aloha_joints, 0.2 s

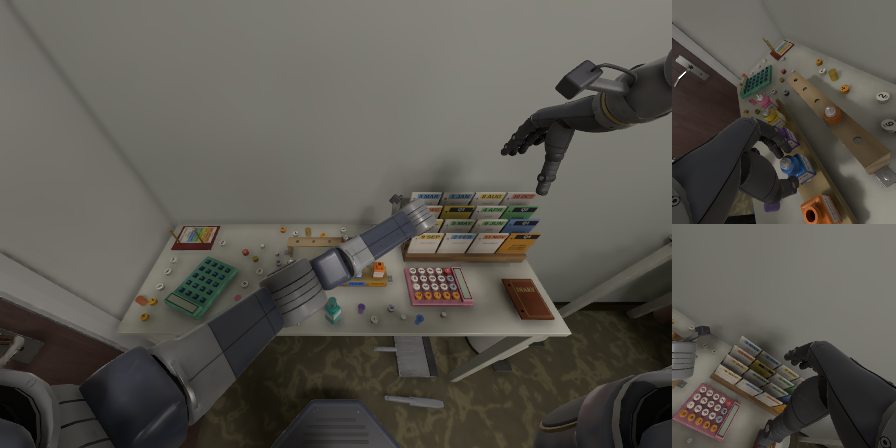R joints 68 92 -50 96 80 -96 24, 484 -343 434, 0 0 -100, 100 0 0, 96, tips 15 -12 123, 21 106 124, 4 106 125, -13 107 122, -28 104 102. L joints -34 64 -40 29 10 -114 134, 500 -65 99, -1 0 -100, -7 -100 0, 32, tips 15 -23 124, 23 -70 125, 6 -70 126, -10 -40 66, -21 -39 59. Torso joints 635. Base. Head 0 48. Camera 113 -3 694, 67 0 -74, 0 -100 0
[-0.601, 1.111, -0.706, 0.508, 0.181, -1.990, 2.344, 0.33, 0.015, -0.023, 0.124, 0.023, -0.070, 0.125, 0.006, -0.070, 0.126, -0.010, -0.040, 0.066, -0.021, -0.039, 0.059, 1.188, 1.612, -0.873, 1.672, 1.388, -1.680, 0.418, 1.00, 0.015, -0.012, 0.123, 0.021, 0.106, 0.124, 0.004, 0.106, 0.125, -0.013, 0.107, 0.122, -0.028, 0.104, 0.102, 0.635, 0.000, 0.000, 0.000, 0.001, 0.837]

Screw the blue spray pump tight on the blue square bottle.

[-0.601, 1.111, -0.708, 0.508, 0.180, -1.988, 2.341, 0.33, 0.015, -0.024, 0.124, 0.023, -0.070, 0.125, 0.006, -0.070, 0.125, -0.010, -0.040, 0.066, -0.021, -0.039, 0.059, 1.189, 1.612, -0.873, 1.671, 1.388, -1.680, 0.416, 1.00, 0.015, -0.012, 0.123, 0.021, 0.106, 0.124, 0.004, 0.106, 0.125, -0.013, 0.107, 0.122, -0.028, 0.104, 0.102, 0.635, 0.000, 0.000, 0.000, -0.001, 0.837]
